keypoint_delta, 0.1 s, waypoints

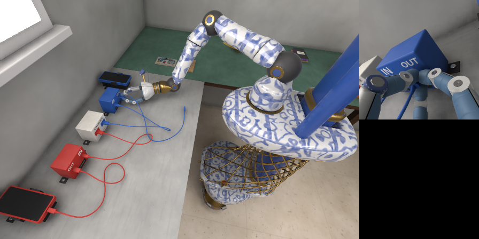R -247 597 649, -96 11 -24, 0 91 41, 2, tips 0 -8 146, 5 4 145, -10 8 146. Base. Camera 1447, 4 76 64, 100 -5 0

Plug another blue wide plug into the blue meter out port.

R491499501500504502500495499t500515491i488491491m515488490 B500499500
